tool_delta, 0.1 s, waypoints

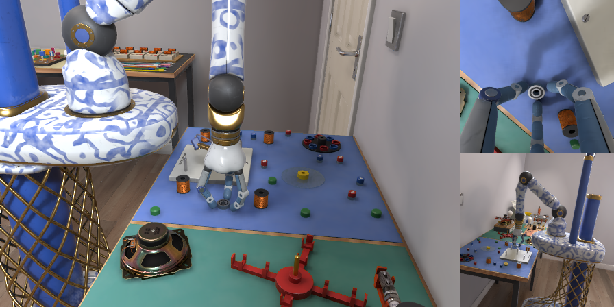R -7 456 698, -1 100 0, 95 1 32, 37, tips 0 -26 147, 23 13 147, -23 13 147. Base. Camera 471, 1 44 90, 100 -1 0

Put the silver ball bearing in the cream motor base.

R500500500500500500501t500499499i500500499m499500499 B500499500
